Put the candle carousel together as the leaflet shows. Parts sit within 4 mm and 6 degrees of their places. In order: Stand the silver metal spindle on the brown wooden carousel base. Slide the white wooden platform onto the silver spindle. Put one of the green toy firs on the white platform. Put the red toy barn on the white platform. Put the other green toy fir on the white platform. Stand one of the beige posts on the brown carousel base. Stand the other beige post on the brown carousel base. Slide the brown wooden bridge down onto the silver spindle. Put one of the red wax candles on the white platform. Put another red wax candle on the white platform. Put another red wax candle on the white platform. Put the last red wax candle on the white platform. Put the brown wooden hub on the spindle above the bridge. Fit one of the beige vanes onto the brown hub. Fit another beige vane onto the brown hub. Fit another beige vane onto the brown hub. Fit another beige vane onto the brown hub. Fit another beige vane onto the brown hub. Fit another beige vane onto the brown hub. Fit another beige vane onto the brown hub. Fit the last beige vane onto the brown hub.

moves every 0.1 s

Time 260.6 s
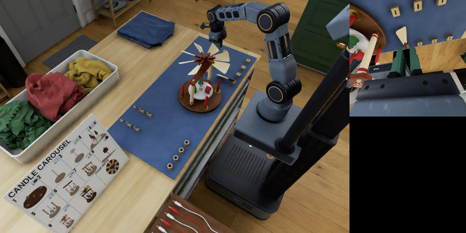C553 R562720537521597488556498583013e597637480

R514537494489500487500
R518535484489500487500
R522532476490500486500
R524527469492499487500
R523521467493498489500
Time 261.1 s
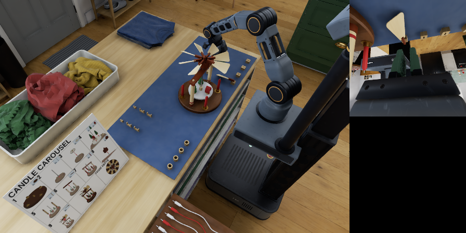C553 R572739527545584470555500583013e590645488

R518514472495499491500
R512509480497499494500
R506504491498499497500
R502501497
hold
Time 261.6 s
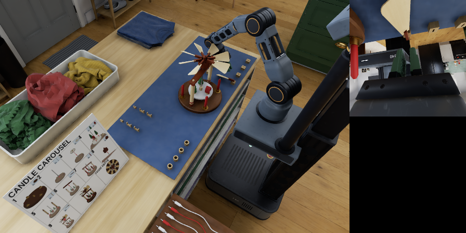C553 R578743517553578466554500584013e589645487

R500499500
hold
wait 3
R500500501
hold
R500500500
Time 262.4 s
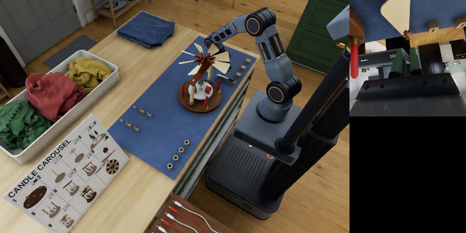C553 R578743518553578466554500584013e589645487

hold
R502503498500501500507
R506509496
R510515494
R513518492
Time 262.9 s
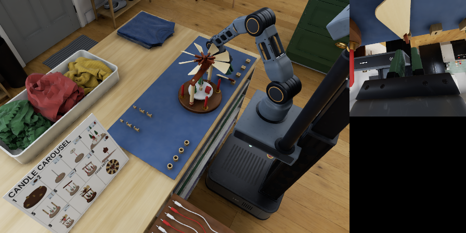C553 R581748515553578466555500584020e589646488

R513518492
R511516493
R508513494
R506510495
R504506497
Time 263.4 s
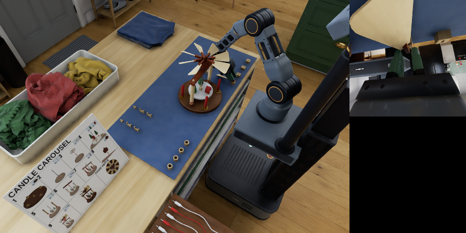C553 R586755512553578466555500584020e589647490

hold
R501500500
hold
hold
R499500500500500500480
hold
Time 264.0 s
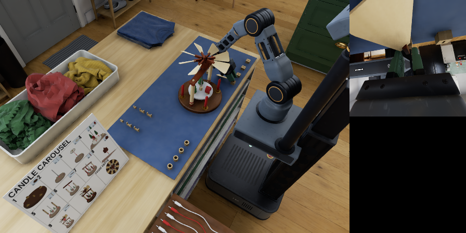C553 R587755512553578466555500584020e589647490

R500500500
hold
hold
hold
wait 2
R500490500
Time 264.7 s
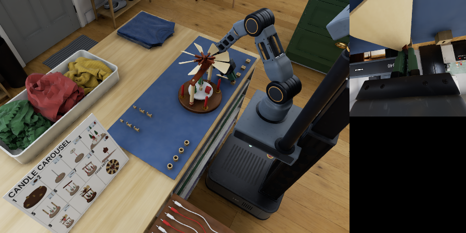C553 R587755512553578466555500584007e589647490

R501479501
R502472503499499499500
R504468506499497498500
R509463514499493495500
R514459521499488492500
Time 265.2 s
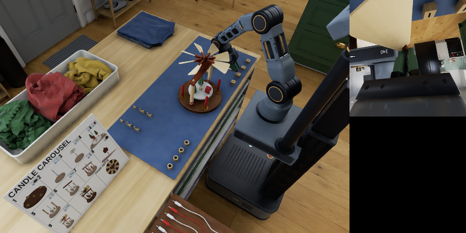C553 R590737516559575469548499588007e594640484

R516458526499486490500
R516457527499485489500
R515458524500484490500
R512459521500483491500
R505461514500483492500
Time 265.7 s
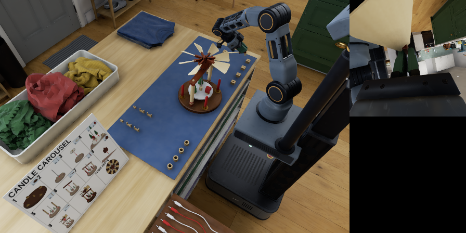C553 R597714529577563489519494598007e599635479

R499463508501483494500
R495466502501482495500
R491468497500482496500
R487469493500482498500
R485471489500482499500
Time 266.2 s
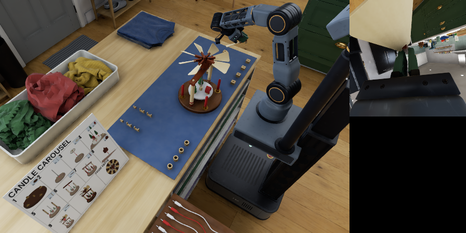C553 R592696528580558517484493599007e603629466

R483472487500482499500
R481474485500482500500
R480475483500482500500
R479475481500482501500
R476475479499482501500
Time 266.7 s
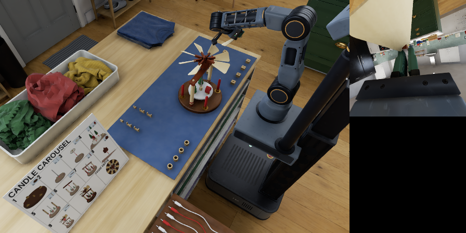C553 R583683520570558542454492588007e611624453

R475477478498483501500
R475478478498483501500
R475479478498482501500
R475481477498482501500
R475483477498482501500
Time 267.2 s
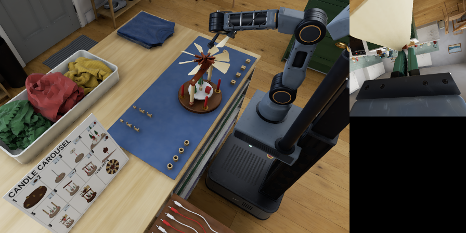C553 R568671508552560561427494568007e619623446

R476487479498483501500
R476489479498482501500
R476492479498482501500
R477495480497482500500
R477499481497482500500
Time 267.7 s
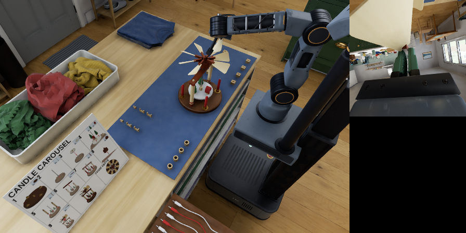C553 R554665495525564572407496536007e624623444

R478502481497483500500
R479506482497482500500
R480511483497482499500
R482517484497482499500
R483522486497482499500
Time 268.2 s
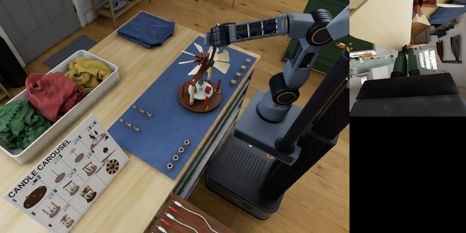C553 R543671485501568574400498503007e625623444

R485527488497483499500
R487530489497484498500
R490528492497487498500
R494521495498491499500
R497510498
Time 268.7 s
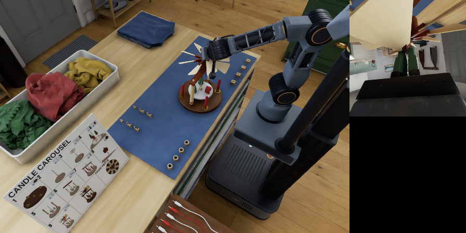C553 R537685481486571569402501479007e625623444

R499503499
hold
hold
R501504500
R501508499501499500500
R500508499
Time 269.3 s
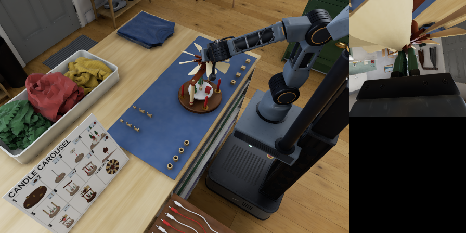C553 R537686480486571569402501479007e624623444

R500506499500500500500
R500503498
R501502497499500500500
R501502500494500499500
R499501503489500498500
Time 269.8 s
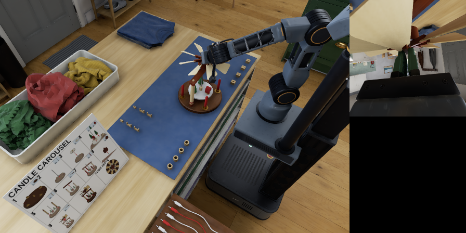C553 R538689479486573567402501479007e624623444

R499501504487500497500
R499502504488500497500
R499501503492500499500
hold
hold
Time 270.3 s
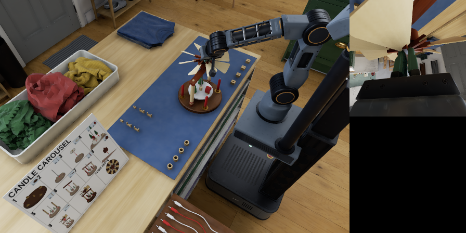C553 R537690481489584553402500479007e623623444

hold
hold
hold
R500504500501500500500
R500508500502500500500
R500508500502500500500
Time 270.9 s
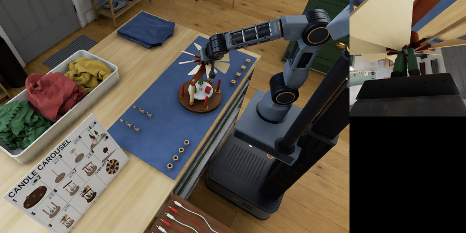C553 R537691481489583555402500479007e623623444

R500507500502500500500
R501504500
hold
R500500500
hold
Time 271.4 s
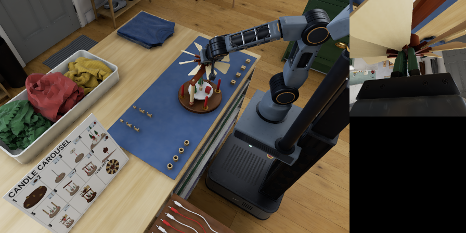C553 R537693481489582556402501479007e622623444

hold
R500500500500500500510
R500500500500500500506
hold
hold
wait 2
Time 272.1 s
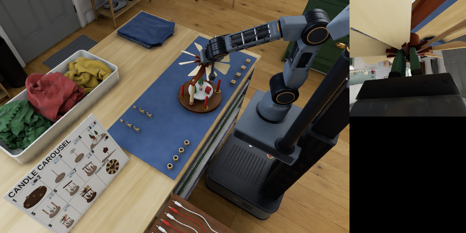C553 R537693481489582556402501479013e622623444

hold
hold
hold
hold
R500492500
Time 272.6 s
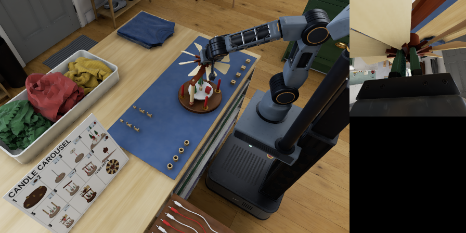C553 R537693481489582556402501479013e622623444

R500484500
R500480500
R500479500
R500481500
R500484500
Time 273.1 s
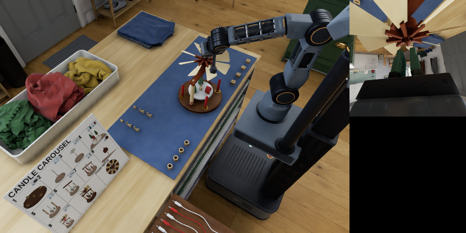C553 R537682481488582556402501479013e625623444

R500491500
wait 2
R500500501500500500515
hold
R500500500
hold
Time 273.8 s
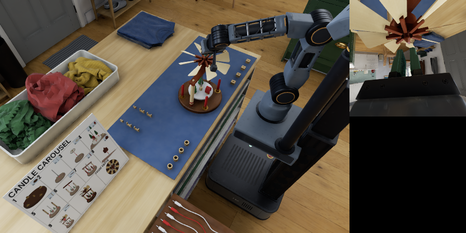C553 R537681481488582556402501479013e625623444

hold
hold
R500501502
R498503508
R496507515
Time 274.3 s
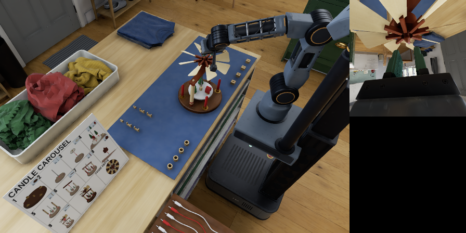C553 R537681482488582556402501479028e625623444

R496510518
R497511516
R498512510
R499513505
R500512501
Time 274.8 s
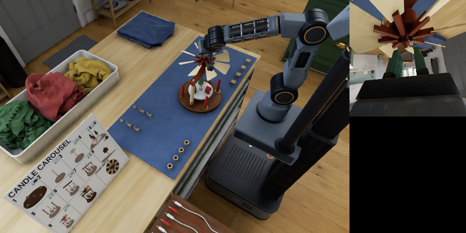C553 R535687489489582556402501479028e621623445

R500510500
R500507500
hold
hold
hold
R500499500500500500472
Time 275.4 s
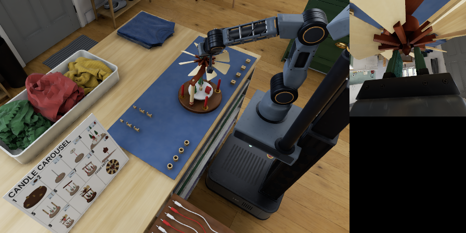C553 R536691489489582556402501479028e620623445

hold
R500500500
hold
hold
hold
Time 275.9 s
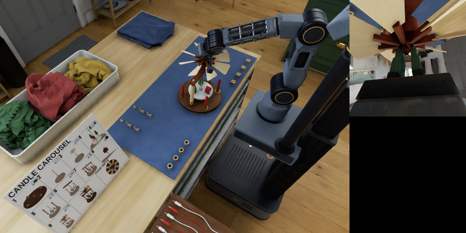C553 R535691489488582556402501479016e620623445

hold
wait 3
R500500501
R500500502499501499500
hold
hold
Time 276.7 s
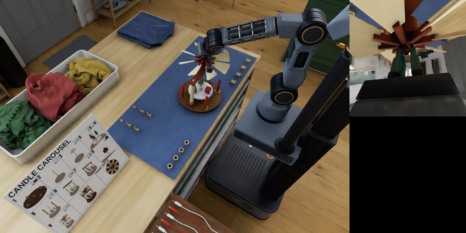C553 R535691490490583555402501480014e619623445

hold
R501500500
hold
hold
R500500500500499500500
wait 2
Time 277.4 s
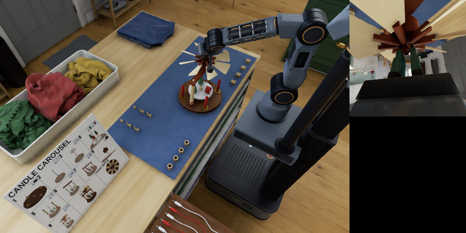C553 R536691490489583555402501479014e620623445

R500500501500500500514
hold
R500500500
hold
hold
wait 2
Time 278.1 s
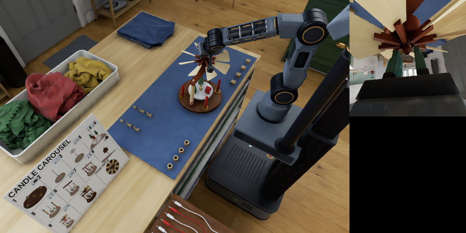C553 R536691490489583555402501479028e620623445

hold
hold
R500498500
R500490500
R501482500
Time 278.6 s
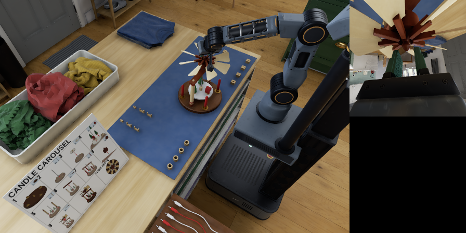C553 R536689490489583555402501479028e620623445

R501477500
R500475500
R499477500
R500481500
R500489501
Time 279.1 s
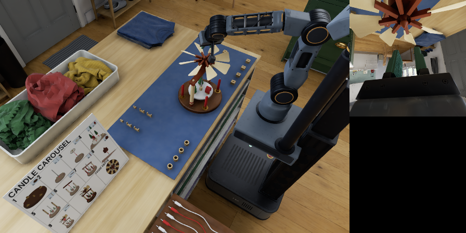C553 R536676490489583555402501479028e623623444

hold
hold
hold
R500489500
R500477500
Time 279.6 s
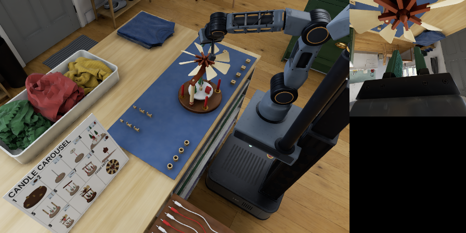C553 R536672490489583555402501479028e623623444

R500466500
R500462500
R500466500
R500476500
R500488500
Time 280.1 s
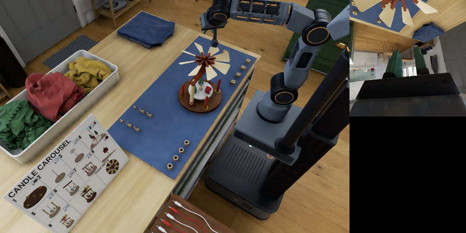C553 R536656490489583555402501479028e623623444

hold
hold
hold
hold
hold
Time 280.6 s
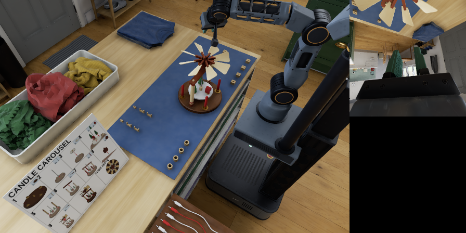C553 R536656490489583555402501479028e623623444

hold
hold
hold
hold
hold
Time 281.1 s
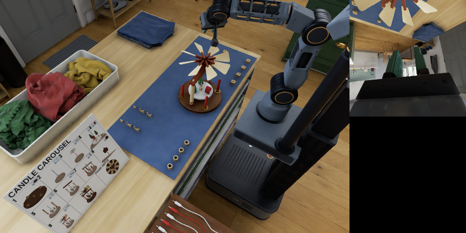C553 R536656490489583555402501479028e623623444

done
